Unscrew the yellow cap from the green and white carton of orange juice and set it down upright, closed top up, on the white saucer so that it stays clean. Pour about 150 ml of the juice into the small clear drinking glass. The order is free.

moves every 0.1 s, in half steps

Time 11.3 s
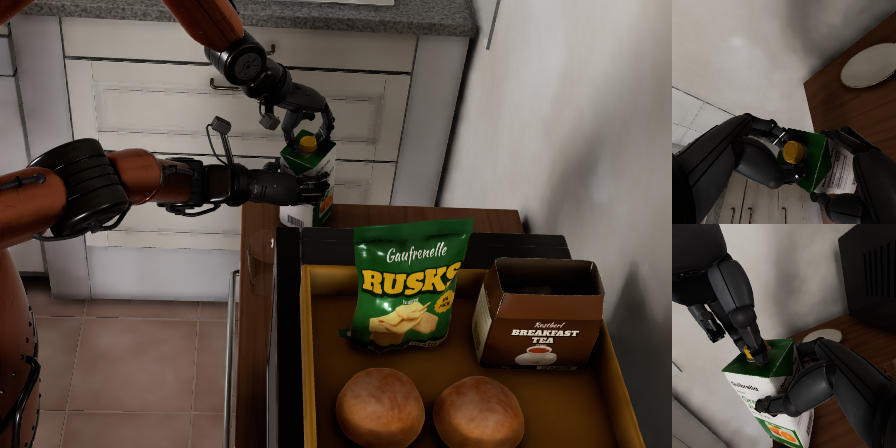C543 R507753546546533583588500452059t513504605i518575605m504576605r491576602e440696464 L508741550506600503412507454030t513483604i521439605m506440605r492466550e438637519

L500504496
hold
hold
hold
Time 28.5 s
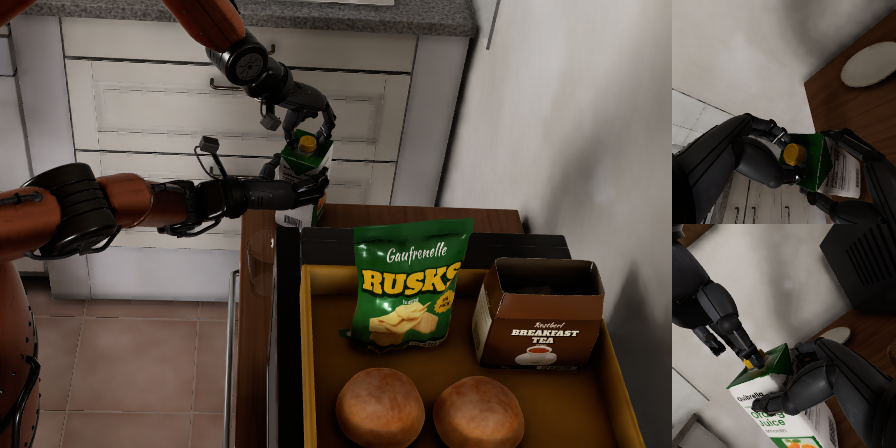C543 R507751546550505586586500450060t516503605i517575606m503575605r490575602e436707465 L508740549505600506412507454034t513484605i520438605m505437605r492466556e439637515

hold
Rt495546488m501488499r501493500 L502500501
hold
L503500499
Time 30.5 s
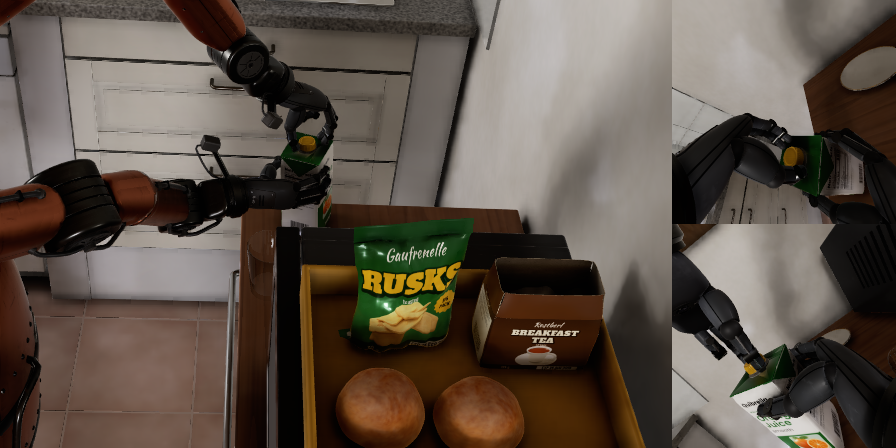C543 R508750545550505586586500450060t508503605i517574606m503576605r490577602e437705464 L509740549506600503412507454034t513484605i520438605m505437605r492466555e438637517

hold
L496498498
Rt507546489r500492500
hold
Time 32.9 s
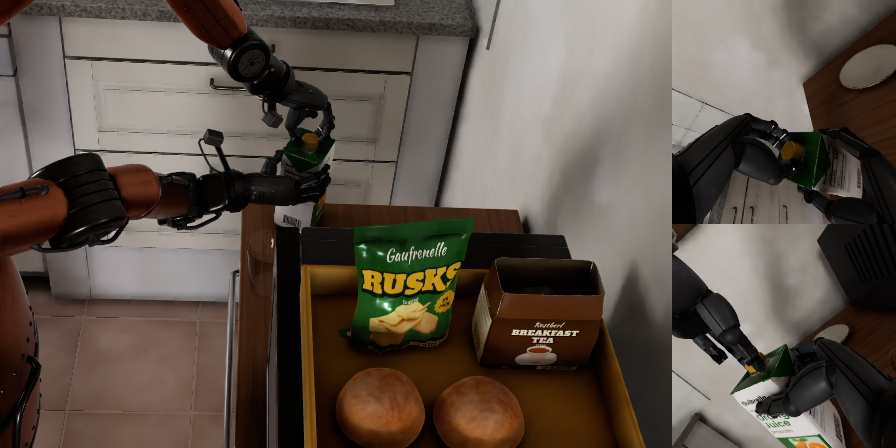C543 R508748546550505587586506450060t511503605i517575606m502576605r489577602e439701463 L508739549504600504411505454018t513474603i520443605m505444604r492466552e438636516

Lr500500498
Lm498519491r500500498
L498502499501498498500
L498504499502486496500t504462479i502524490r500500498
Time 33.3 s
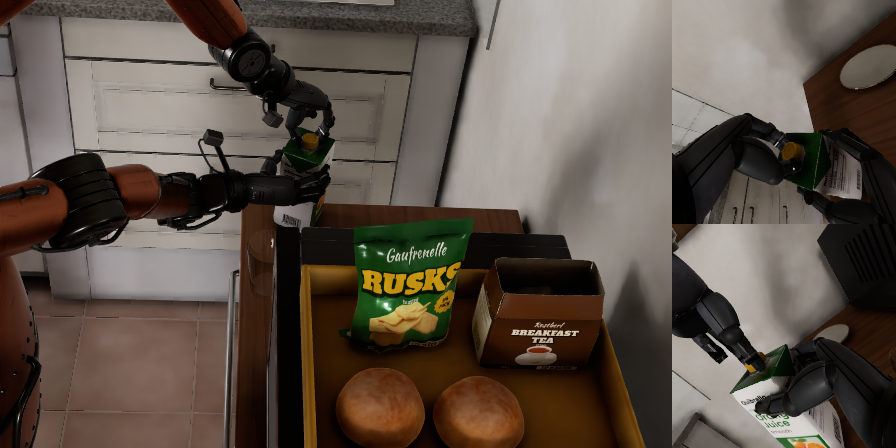C543 R508748546550505587586506450060t512503605i517575606m502576605r489577602e439701463 L508739549505600504412506453019t513475604i515443605m505445604r492466550e438636516

L496506500505474496500
L496506500505468494500i498522491r500499498
L498504499505468494500i491516494m498519491
L497504501505480496500
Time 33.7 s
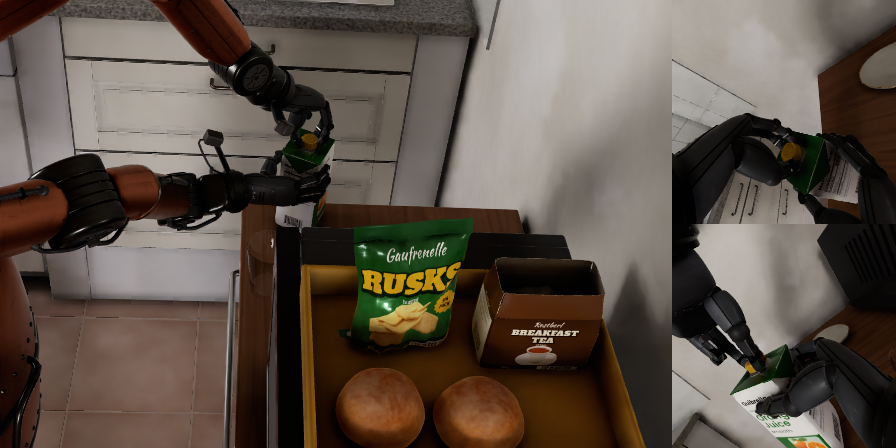C543 R508748546550505587586506450060t511503605i517575606m502576605r488577602e439702463 L508739548507599507423510436016t508475603i524447604m506443605r492465548e443638501

Lt510463479i493517493m498521489r500499499
hold
Lt512464480i495519492m500522489r500499499
R500492496502502501500 L496504503503496499500
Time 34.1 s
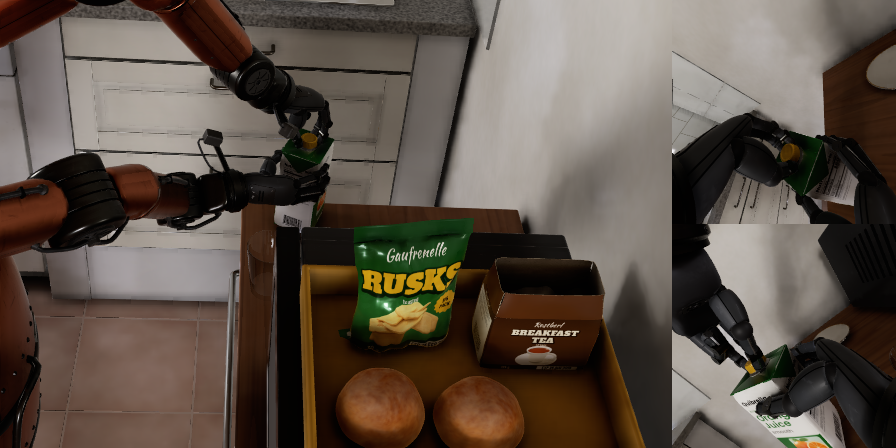C543 R507748546549505587587506450060t511503605i517575606m502576605r489577602e439702463 L508739548507599508425511435017t507474603i521446605m505443605r492464547e443639499

L495506502504484497500
L496506500505476496500
L496504500505482496500t512463480
Rt512546488i499476497
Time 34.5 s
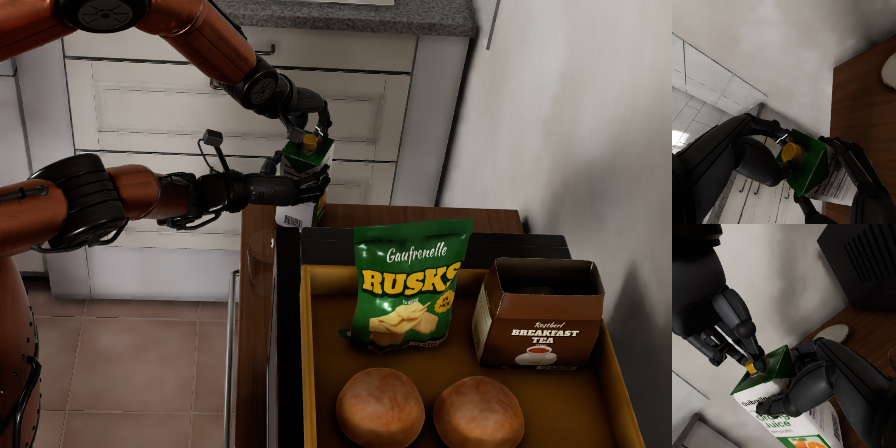C543 R507748546550505587586506450060t510503605i517575606m502576605r488577602e439702463 L508739548508599511434514427016t507475603i523447605m510443605r492464547e446643490

Lt515465481i494518493
hold
L496506503502496501500t516466482i494517493m495521489
L496506500503484499500
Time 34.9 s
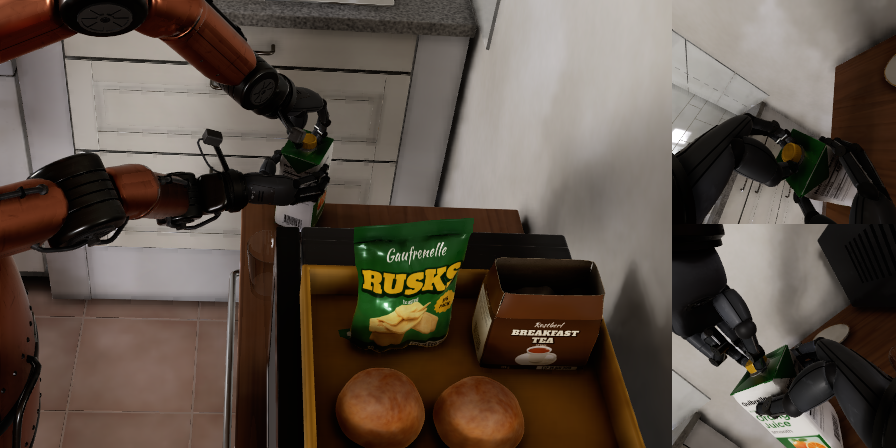C543 R507748546549505587587506450060t510503605i516575606m502576605r488577602e439702463 L508739549508599512434514426017t507475603i522446605m510443605r492464547e446643488

L496506498506474496500t517466482
L496504498505480496500
Lt518464481i496519492m494521489
Rt513546488 Lt519464480m494522488
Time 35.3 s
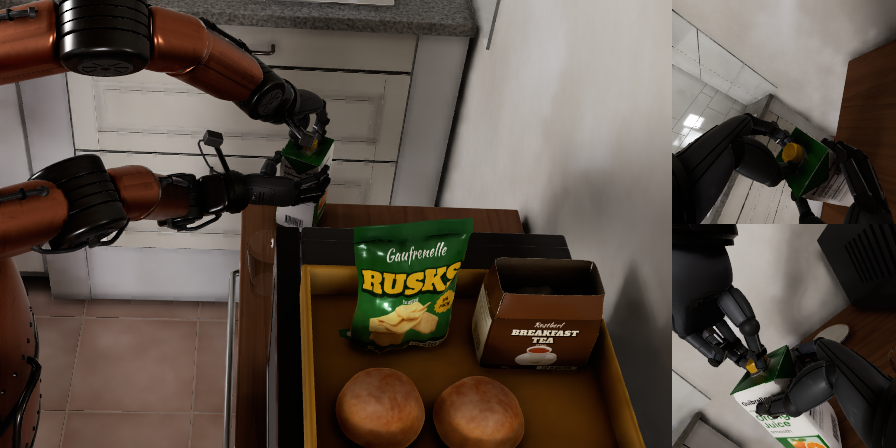C543 R507748546549505587587506450060t511503605i516575606m501576605r488577602e439701463 L508739548508599514443516419017t507475603i520445605m508444605r492464547e448650478

hold
L497506501503496499500t519462477i498522490m500518490
L497506501503486499500
L497506501501476498500t519461476
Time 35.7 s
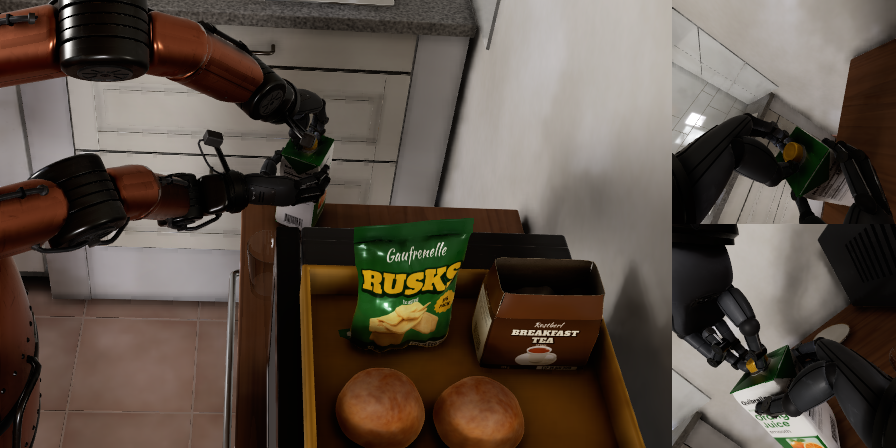C543 R507748546549505587587506451060t511503605i516575606m501576605r488577602e439702463 L508739548507599515446517418016t508475603i520445605m507446604r492464547e448652475

L497506501501482498500i497522490m497519489
hold
R498492499 Lt518463478
Rt503545488i502475497 Lt516466480i487523489m498513493
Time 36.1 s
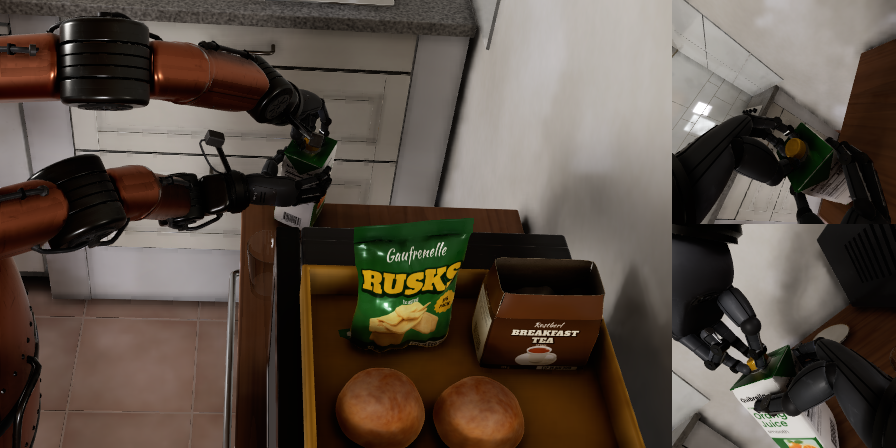C543 R508748546550505587586506450059t514504605i515576605m501576605r488576602e439702463 L508739548506599515452516414011t512472602i530445605m506451602r492464547e449657470

Rt501538493i502479499m502489499r501494500 L500506500t512475489i487522490m499508496
Rt501533495i502482499m502491499 L500504500t504492498i495507499m500501500
Rt506529496i501484499m502491499r501494500 L500500500t500502500i502501499m501497500
Rt508527497i501485500m502491499 L500498500t500504500i503499499m501495500
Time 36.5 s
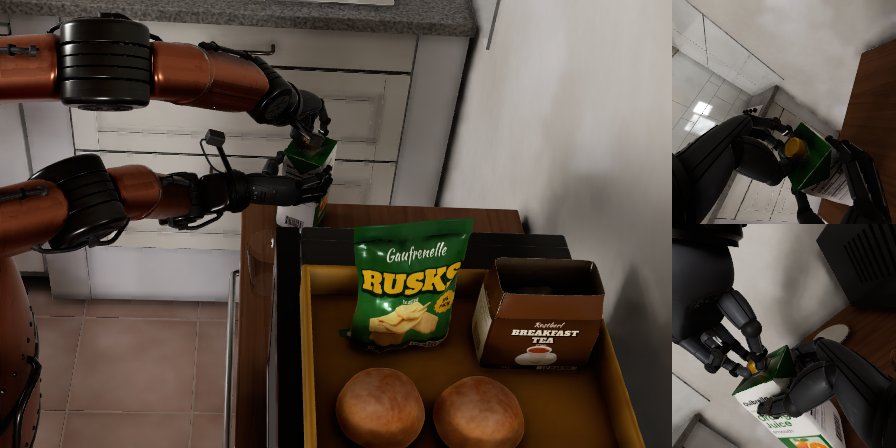C543 R508748545550505586586507450060t509503605i516576605m502577605r488578602e439701463 L508739548506599515452516414012t512472602i529443605m505451603r492464547e449657470

Rt509540492i501478499m502487499r501492501 L500498500t500506501i502497499m501494500
Rt509544489i501475498m501486498 L500500500500504500500t501513502i498492500m501486502r500501504
Rt509547487i501472496m501483498 L500500500500512500500t502515502i494493500m501484502
L498502499497524501500t503515502i492496501m500491502r500500505
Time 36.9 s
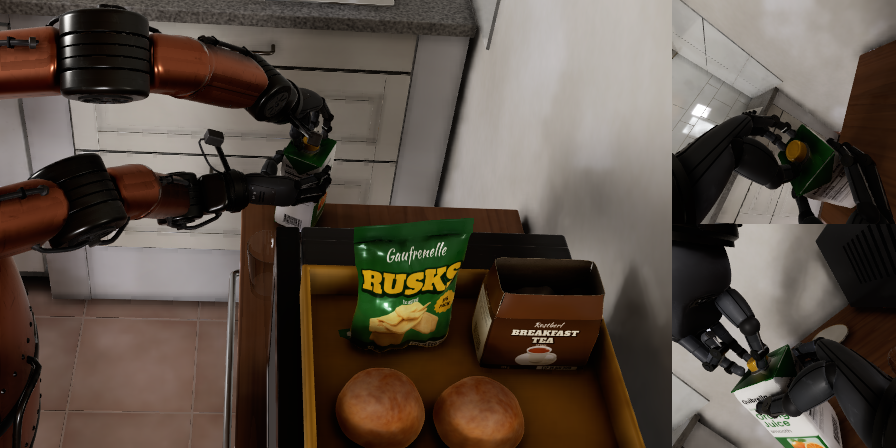C543 R508748545550505586586507450060t511504605i516576605m502576605r489577602e439701463 L508738549507599515449517416029t511479603i528436605m506438604r492465549e449654473

L498502499495532504500t503513502i494500501m500498501r500501505
L499500497494534504500t503512502i495501501
L499500497494536504500t503510501i497501500r500501503
Rt509547487m501485498 L500498496495536502500t504507501
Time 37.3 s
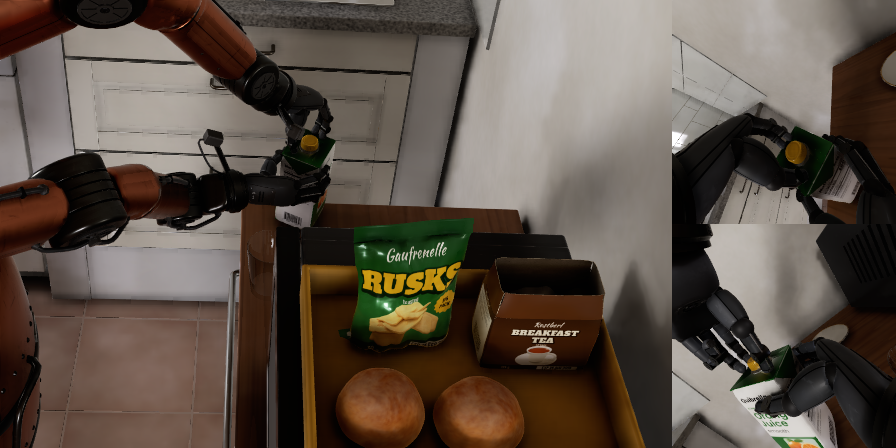C543 R508748545550505586586506450059t512504605i516575605m502576605r489576603e439701463 L508738549507599510430511430041t512490605i521436606m506436605r492466554e445640494

L499496497495536502500t503503500
L500496500495538502500t502501500
L499496502495534502500t500498500
L499496502497522501500t499497500
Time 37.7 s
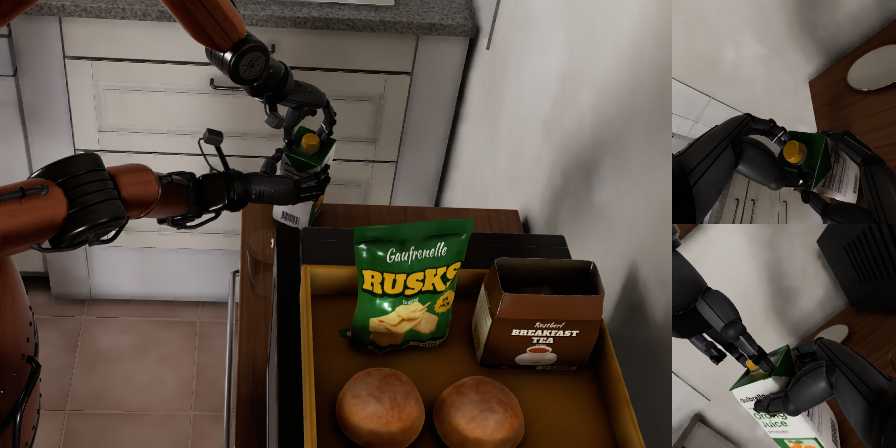C543 R508748546550505586586506450059t514503605i516575605m502575605r489576603e439701463 L508738548506600504413507450043t516492605i520436605m506436605r492466555e438635515

Lt498495500
Lt498495500
Lt497494499
R498498499t506537493i500480499m501489499r500496500 Lt498494499
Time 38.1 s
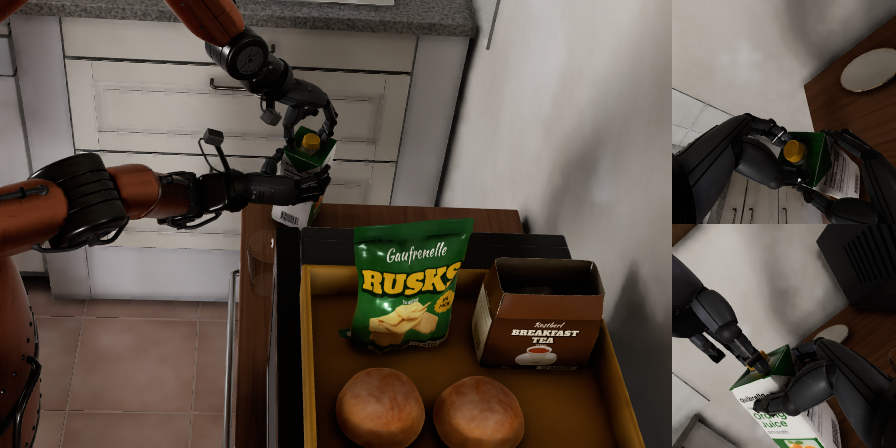C543 R508748546550505586586506450059t515503605i516575605m502575605r489575603e439701463 L508738548506600503412507454039t514488605i520436605m506436605r492466555e437635517

R498500499497500496500t502513500i500493500m500496500r500499500 Lt498495499
R498502499493500492500t500499500i500501500m500501500r500501500
R498506499491500491500 Lt499500500
R498508499491500491500t500507500i502498500m502498500r501500500 Lt500501500
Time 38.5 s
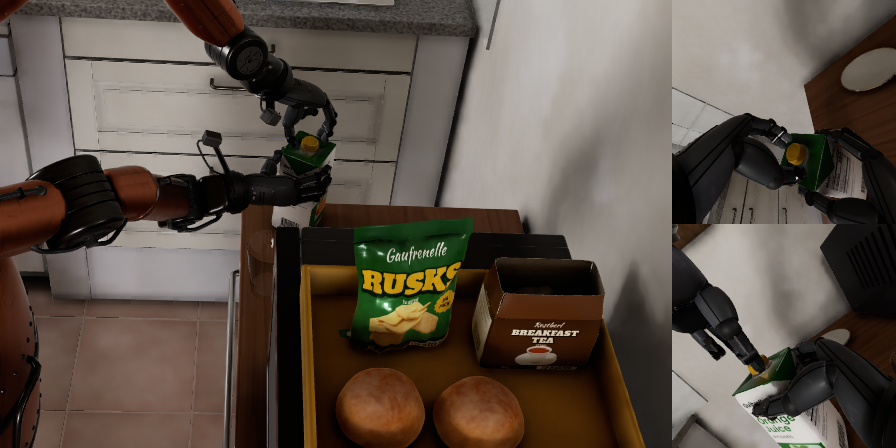C543 R508748546551506586586500449065t514499605i516577605m502576605r489576602e438703464 L508738549506600503412507454035t512484604i520436605m506436605r492466555e437635518

R496514498t501520500i501491501m502495500r501499500
R498514499t500532497i501484500m501491499r501497500
R501514498t499536495i500481499m500490499r500496500
R500516500t498533495
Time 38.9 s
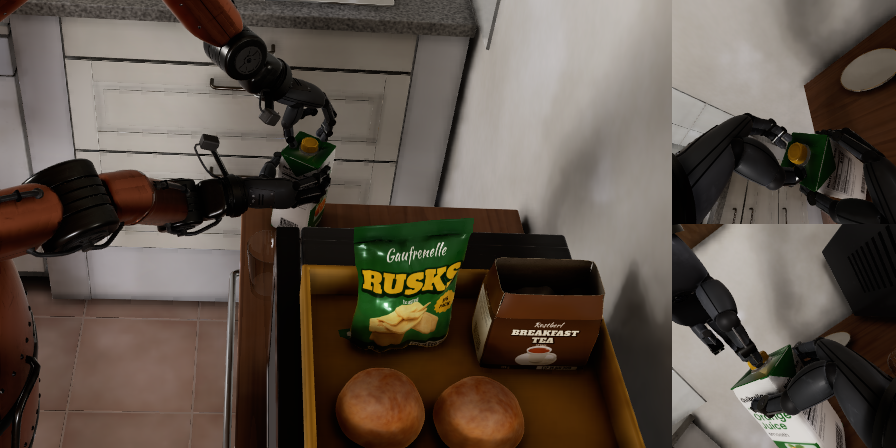C543 R508750545551507586586497449061t518503605i518576605m503575605r490575602e437705464 L508738548506600503412507454036t512485604i520436605m506436605r492466555e437635518

Rt497529496i499483499m500491499
R497514501t495524498i499487500m500493499
Rt494517499i499490500m500495499
Rt493513500i499493501m500496500r501499500
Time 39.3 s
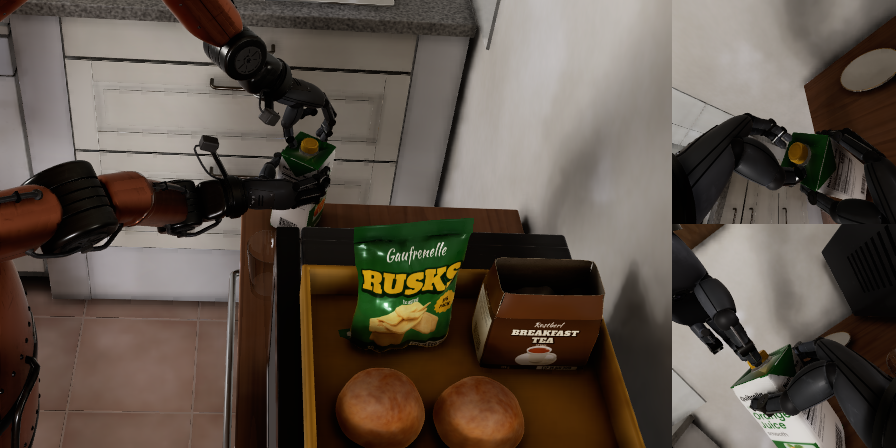C543 R508750545551506586586496449061t518502605i518576605m503575605r490574602e436705464 L508738548506600503412507454036t512485604i520436605m506436605r492466555e437635518

Ri499492500 L502498501
R500510500t493523498i499487500m500494500r501498500 L502490501
R500508500t495536494i499481499m500491499r500497500 L502482501
R496508500t496543491i499478498m500489498r500496500 L497482496
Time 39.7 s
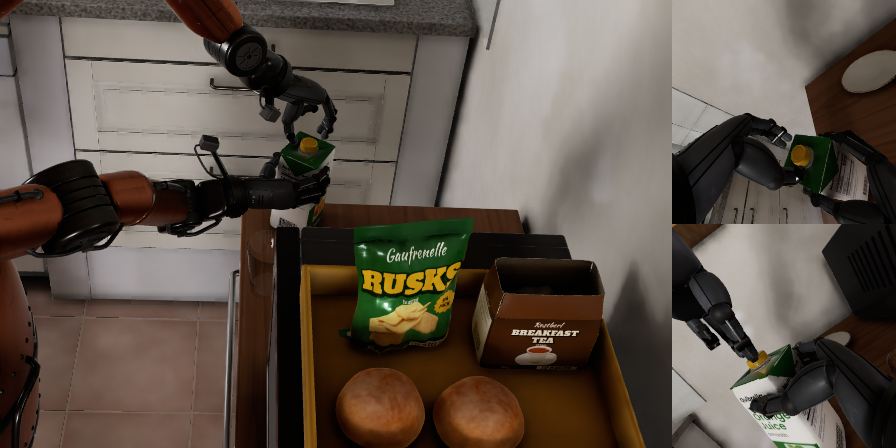C543 R508750545551507586586497449061t518502605i518575605m504575605r490574602e437705464 L508736548507600503412507454036t512485604i520436605m506436605r492466555e436634517

R490508502t496541492m500488499 L494488495
R487508503t495537493i499479498m500489499 L494494495
R490506502t496532495i499482499m500490499 L496498495
R495506502t496529496i500484499m500491499r500497500 L497500496
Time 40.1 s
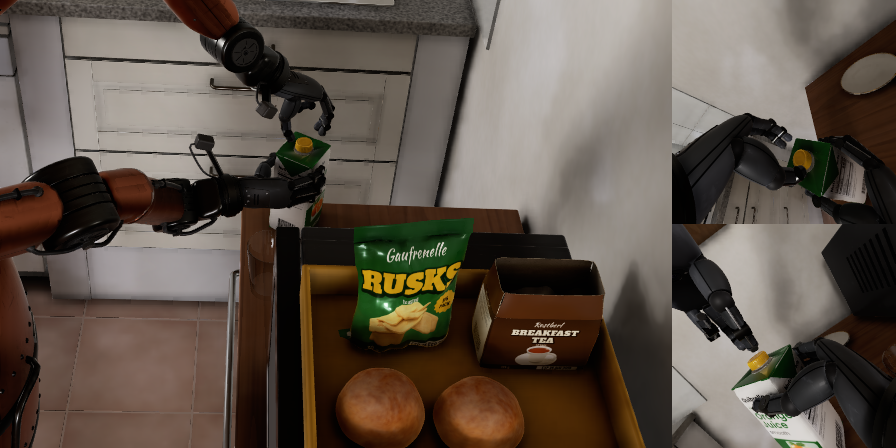C543 R506750546551507586586497449059t515503605i517575605m503575605r490575602e437704464 L507734547506600503412507454036t512485604i520436605m506436605r492466555e435632516

R497508501t497526497i500486500m500492499
Rt497525498i500487500
Rt497524498i499488500m500493500
Rr501498500
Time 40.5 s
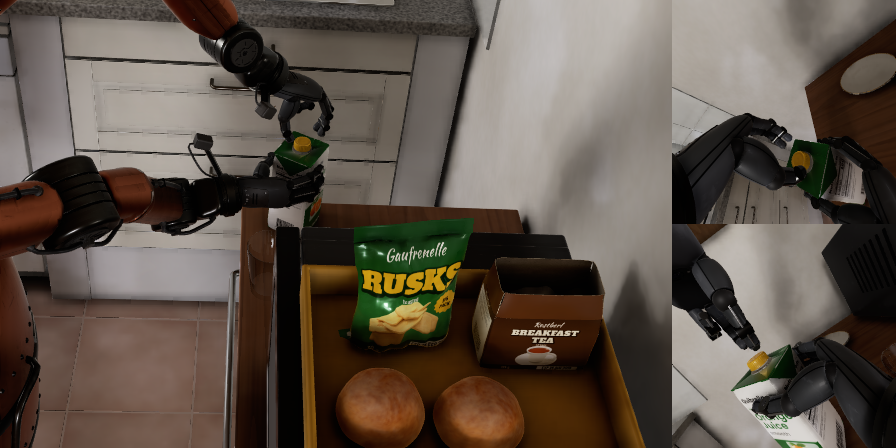C543 R505750546551507586586497449061t515502605i518575605m503575605r490575602e437704464 L507734547506600503412507454036t512485604i520436605m506436605r492466555e435632516

Rt498526498
Rt498528497i499486499m500492499r500497500
Rt498529497
hold
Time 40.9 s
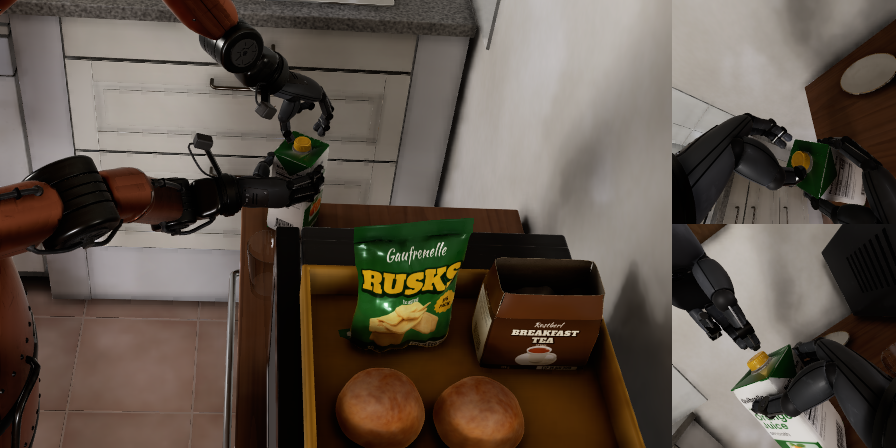C543 R505750546551507586586497449060t516502604i517575605m503575605r490575602e437704464 L507734547506600503412507454036t512485604i520436605m506436605r492466555e435632516

Rt498528497 L502502501
hold
Rt498526498i500488500m499493499 L502500501
hold
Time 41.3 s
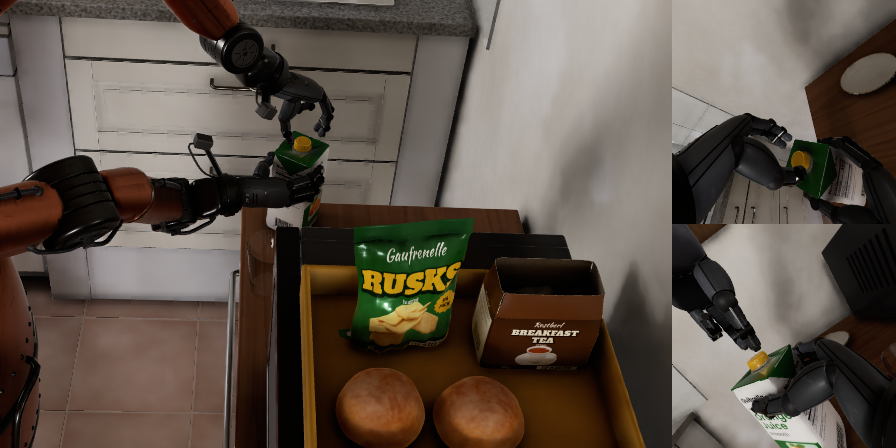C543 R505750546551507586586497449060t516502605i517575605m503574605r490574602e437704464 L507734547506600503412507454036t512485604i520436605m506436605r492466555e435632516

Rt497524498m500494499
Rm500494500r501498500 Lt500501500i500499500
Lt500506501i500493501m499496501r500501505
Lt500515501i499486501m499487501r499500521
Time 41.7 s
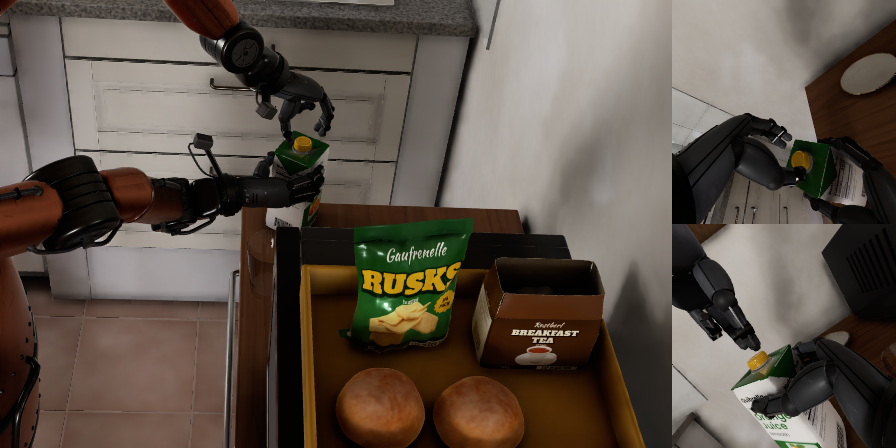C543 R505750546551507586586497449061t516502604i517575605m503575605r491574602e437704464 L507734547506600503412507454038t512486604i520434606m506436605r492466556e435632516

Lt501522500i498479500m498479501r498478542
Lt501520498i498482498m498479499r498454542
Lr499446524
Lr500467506
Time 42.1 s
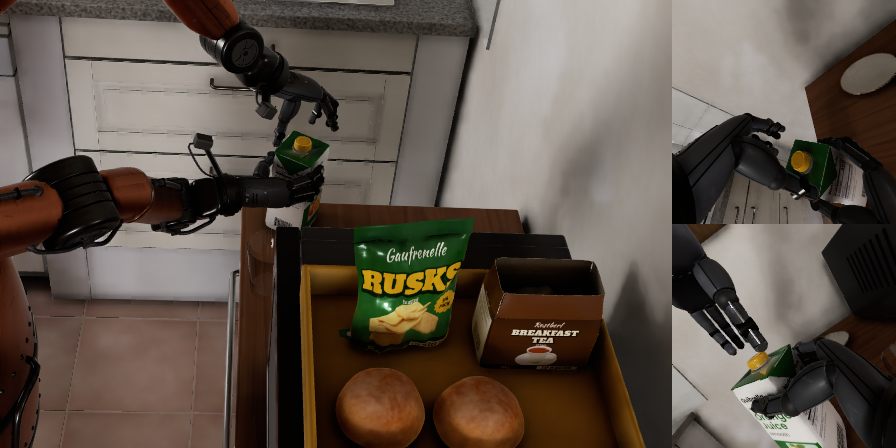C543 R505750546551507586586497449061t517502604i517575605m503575605r491574602e437704464 L507734547506600503412507454080t513509604i518412605m503413606r490428604e435632516

Lr500484498
Lr500493499
hold
hold
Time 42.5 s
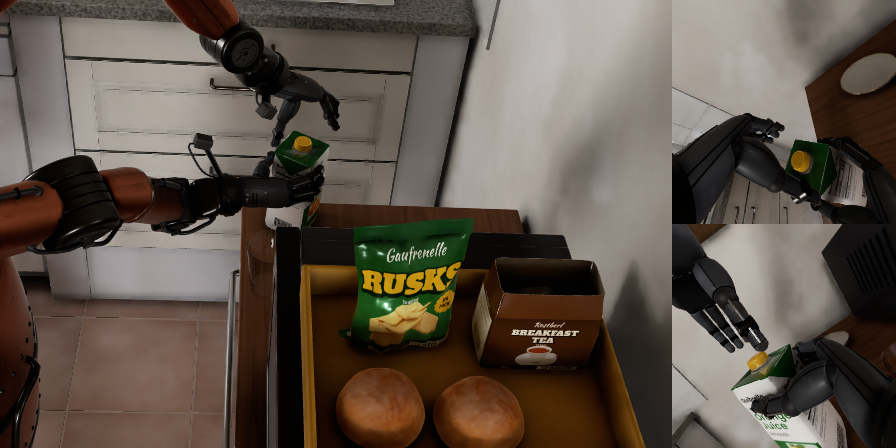C543 R505750546551507586586497449061t517502604i517575605m503575605r491574602e437704464 L507734547506600503412507454080t513510603i518411604m503411605r490411602e435632516

hold
hold
Rt496525498
hold
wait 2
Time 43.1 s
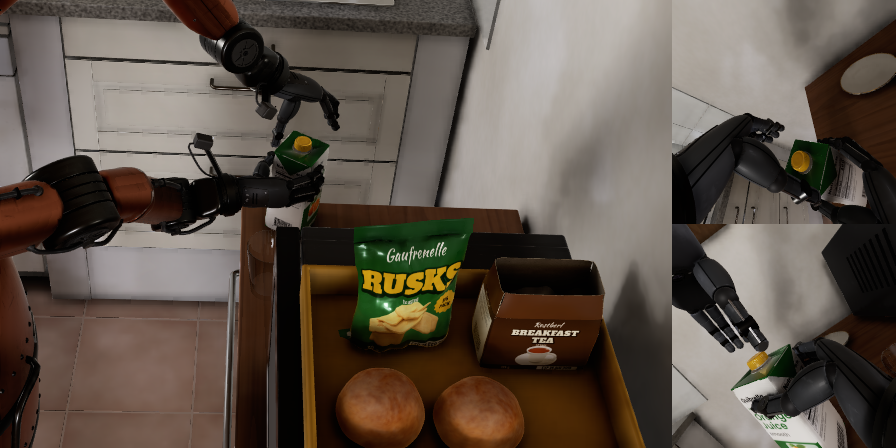C543 R505750546551507586586497449061t517502604i517575605m503575605r491574602e437704464 L507734547506600503412507454080t513511603i518411604m503411605r490410602e435632516

hold
hold
hold
hold
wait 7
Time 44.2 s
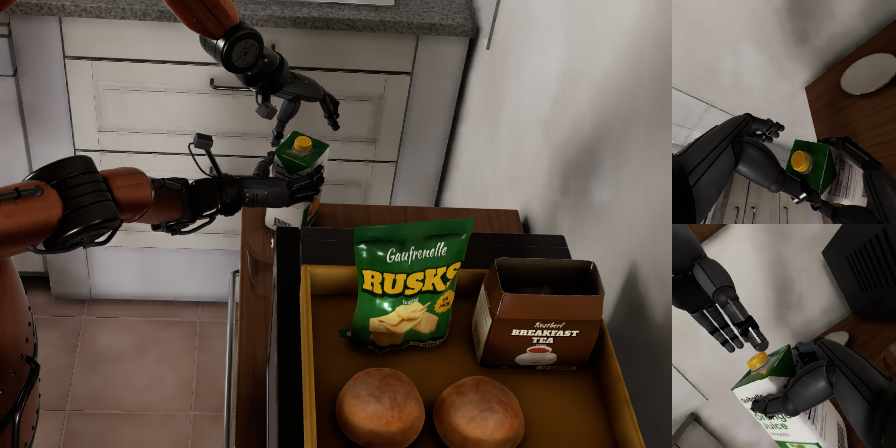C543 R505750546551507586586497449061t517502604i517575605m503575605r491575602e437704464 L507734547506600503412507454080t513511603i518411604m503411605r490410602e435632516

hold
hold
Lt500498501i500501500m500502500r500501500
Rt498538493i499480498m500489498r500496500 L502502501497500501500t500483501i500512501m500513500r500512500
Rt499548488i499474497m500486498r500494500 L502504501494500499500i500514501
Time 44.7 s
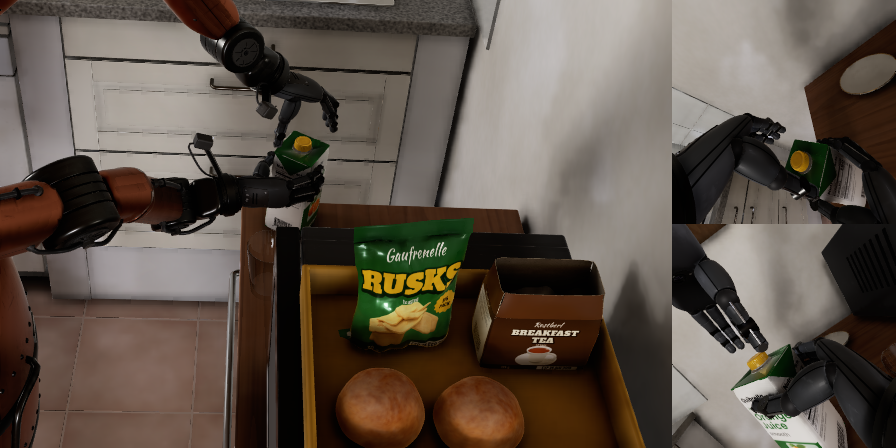C543 R505750546551507586586497449060t517502605i517575605m503574605r491574602e437704464 L507735547506600502412506454070t513502605i518419605m503418605r490417603e435633516

Rt499548487i499473497 L502504501492500498500t500487500i500513500m500512500r500511500
Rt499549486i500473496m501485498 L502504501492500498500t500489500i500511500m500512500r500511500
Ri500472496r501494500 L502508501491500500500t500493500i500512500m500512500r500511500
L504508502489500499500t500494500i500505500m500510500r500511500
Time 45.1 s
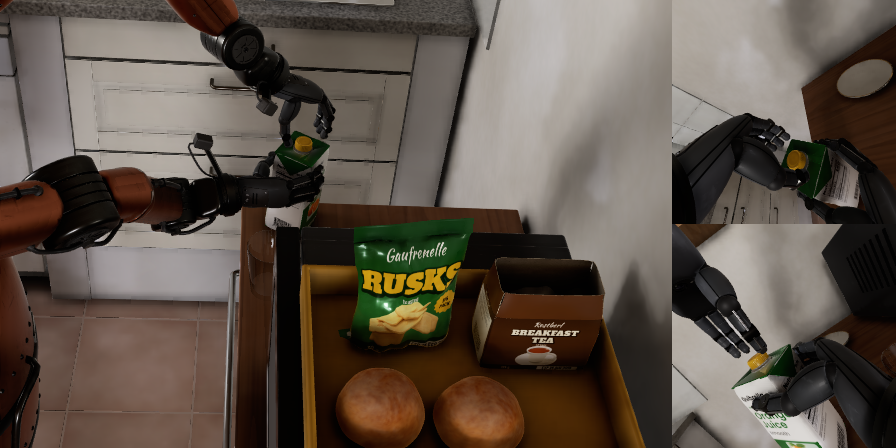C543 R505750546551507586586497449058t517504605i517575605m503574605r491574602e437704464 L507736547507600495412504453043t513489604i518434605m503433605r490431603e434633521

L503508504489502499500t500496500i500505500m500505500r500505500
R500508500 L501508503489502499500t500496500m500503500r500504500
Rt498545488i500474497m500486498 L502510501t500496500i500504500m500501500
Rt497541490i499477497m500487498r500495500 L502508501496500500500t501485497i499510498m500505499
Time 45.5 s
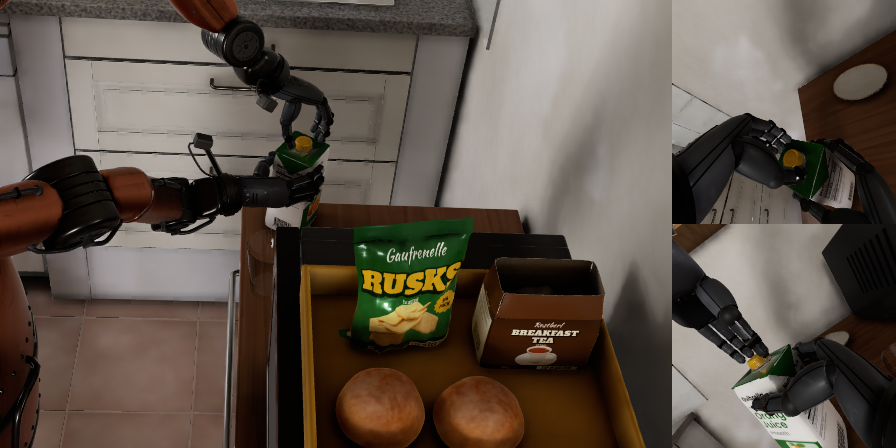C543 R505750546551507586586497449058t517503605i517575605m503574605r491574602e437704464 L507738547507599489411502454034t513484604i518438605m503437605r490436603e432635528

Rt497538492i499478498m500488498 L503508499t500496500i500503500m500501500
Rt497536493i499480498m500489498r500496500 L501508503t500503500i500498500m500499500
L500508500t499508501
Rt498545488i500474497m500486498r501494500 L500506500
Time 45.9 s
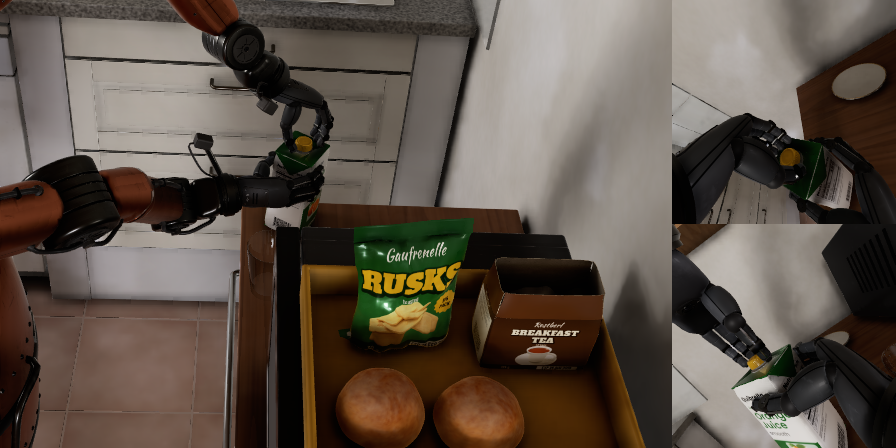C543 R505750546551507586586497449059t517503605i516575605m503574605r491574602e437704464 L507740547507599488411501454033t513484604i518438605m503437605r490436603e432637529

Rt498548486i500473496m501485498 L500504500t500502500
Ri500472496 L502504501i500499500
hold
Rt498545488i500474497m500486498
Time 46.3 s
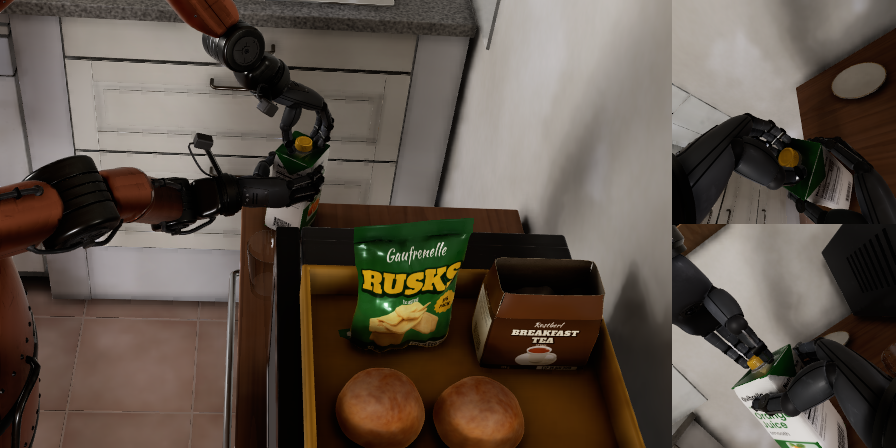C543 R505750546551507586586497449058t517503605i517575605m503574605r491574602e437704464 L507740547507599488411501454035t513485604i518437605m503437605r490436603e433637529

Rt497542490i500476497m500487498r500495500 L500500500
Rt496539492i500478498m500488499
Rt496535494i500480499m500489499r500496500 Lt500494500i500506500m500506500r500507500
Ri500481499 L501502498t500498500i500502500m500501500r500506500
Rt496541491i500477498m501487499r500495500 L501504498499500502500t500492499i500504500m500502500r500505500
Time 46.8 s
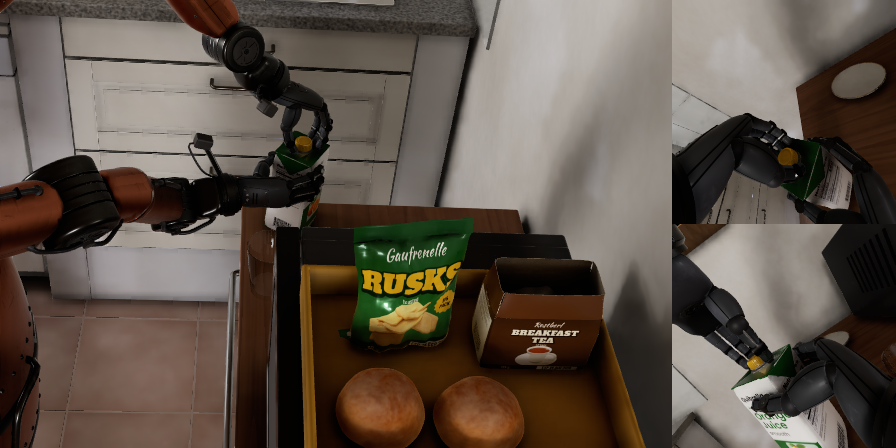C543 R505750546551507586586497449059t517503605i517575605m503574605r491574602e437704464 L507740546507599488411501454029t513482604i518440605m503439605r490441603e433637529

Rt498547487i500473496m501486498r500494500 L501504498t500496500i500504500m500505500r500506500
Rt498548486m501485498 Lm500505500
Lt500498501i500505500m500505500
Rt498548486i499473496 Lt500497500i500504500m500499500
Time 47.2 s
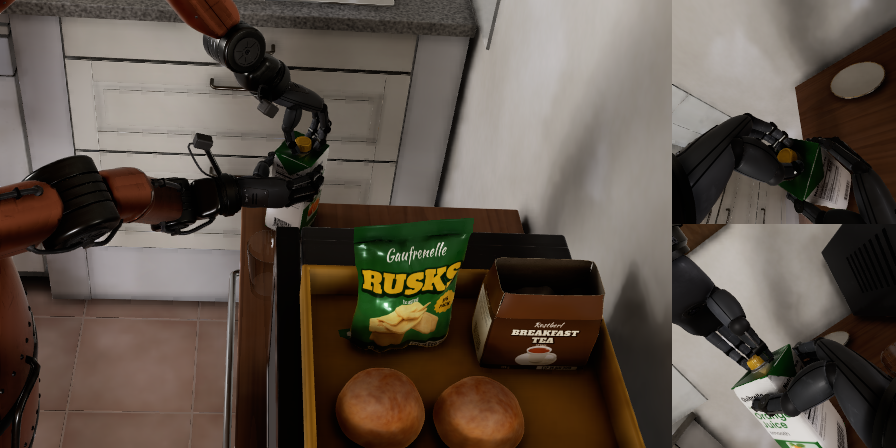C543 R505750546551507586586497449058t517503605i517575605m503574605r491574602e437704464 L507741546507599488411500454021t513478605i518445605m503443606r490446603e433637529

Lt500496500m500499500
Lt500495498i500502499m500503499r500503500
Rt497544489i500475497m500487498 Lt501488496i500505498m500506498
Rt496540491i500478498m500488498r501495500 Lt501482494i499509497m500508498
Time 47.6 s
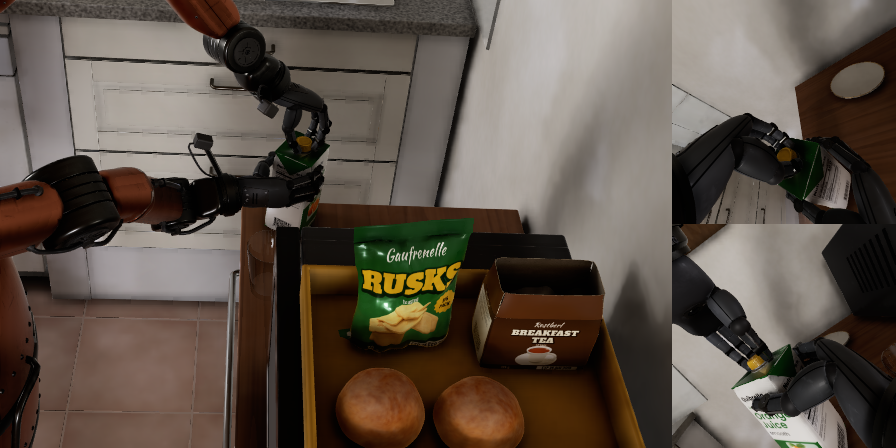C543 R505750546551507586586497449059t517503605i517575605m503574605r491574602e437704464 L507741546507599488411500454016t514475604i518449604m503443605r490448603e433637529

Rt495536493i500480498m500489498r501496500 L502502501500498500500t502479493i499510497m500508498r500505498
Rt495534494i500482499m500490499 L502502501502490501500t502472487i499513495m501512496r500506498
Rt495535494 L502502501502482501500t501475488i500511495m501511496
Rt498546488i500475497m500487498r500495500 L500502500499478502500t500476488m501511496r501506498
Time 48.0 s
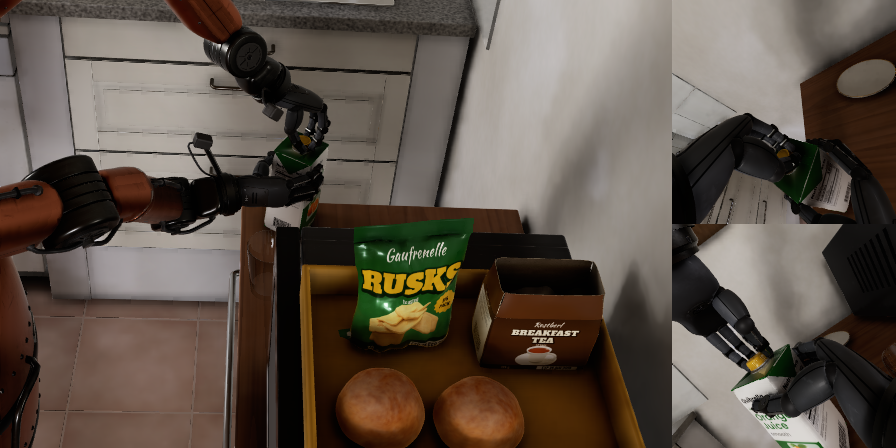C543 R505750546550507586586497450060t516502605i517574605m503574605r491574602e437704464 L508741546508599490416501446003t517466601i517455602m503445605r489449602e435637524

Rt498549486i499474496m500486497 L501504503499478502500t498480491i500508497m500512496r501507497
Ri499474496 L498502504502478501500t497492497i500503499m500507498r501504499
Rt499549486m500486498r500494500 L498502504502480501500t497494498i500502500
L499502502501488503500t496500501i500501500m501505499r501502500
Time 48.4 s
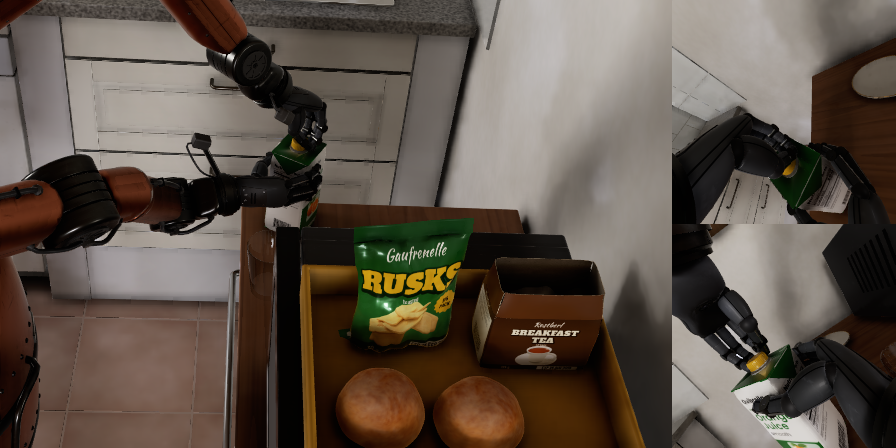C543 R505750546550507586586496450059t515502605i517573605m503573605r491573602e437703464 L508741547509599492424501434000t518461600i518454603m503447605r489450602e439637514

Lt496503502i500500501m500504499
L497502501500498500500t495505503i500500501m500504500r500502499
Lt495505503i500500501
Lt495506502
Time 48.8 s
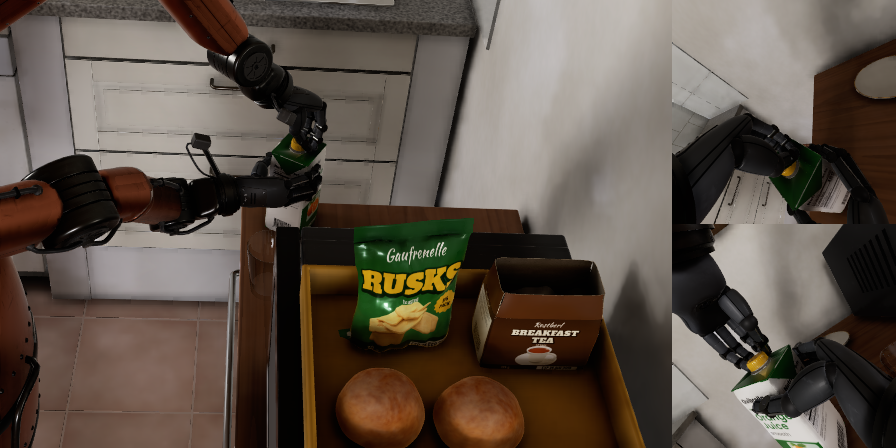C543 R504750546550507586586496450059t515502605i517573605m503573605r491573602e437703464 L508740547509599492425502434001t518464602i518452605m503447606r489450602e440637512

Lt495506502i499500500m500503499
L498500504t495509502i500496500m500499499r500498500
Rt501550486 L496494503t495516503i500489501m500493500r500494500
L497492501t495520503i500485501m500489500r500491500
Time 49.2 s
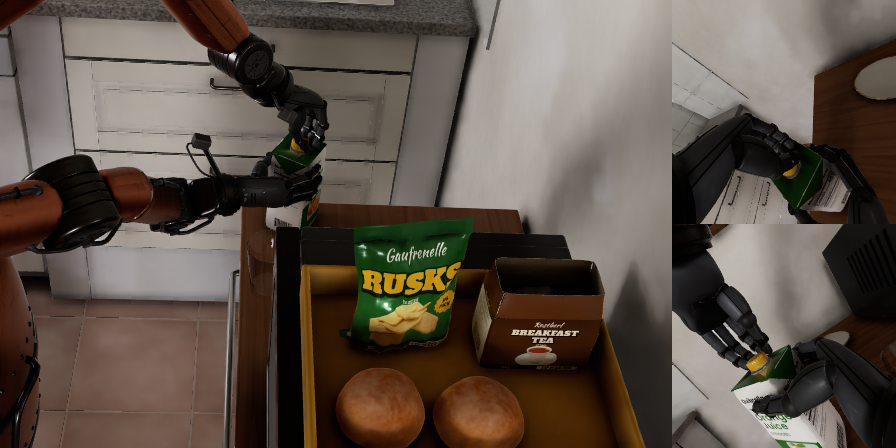C543 R505750546550507586586496450059t515502605i517573605m503573605r491573602e437704464 L508740547509599492425501433014t517472604i518446606m503444605r489446602e440637512

L497492501t495519501i500488500r501490500
R503508499499500502500 Lt496513500r500491500
L502498501500502500500t499504500r500494500
L499500502504514505500
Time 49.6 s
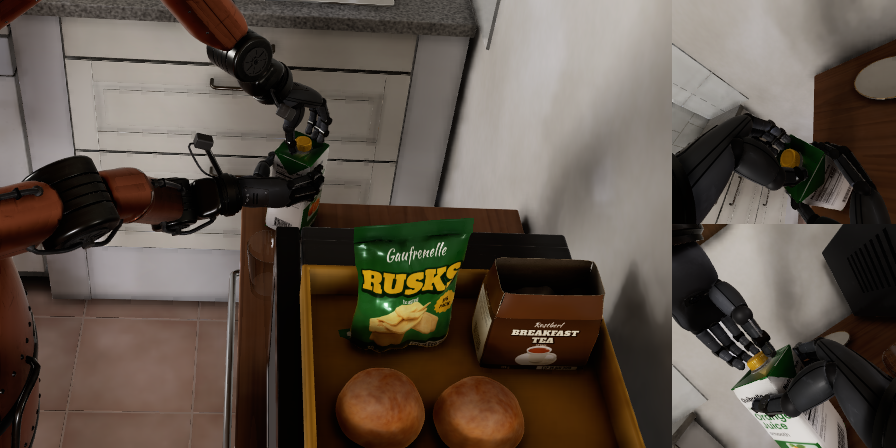C543 R505750546551507586586496449058t516502605i517574605m503573605r491573602e437704464 L508739547508599492424501435037t512487605i518437605m503437606r489436602e439636512

L498500504508526506500
L496502503510532507500t500499500
L496502503510530507500
L499506502506518505500
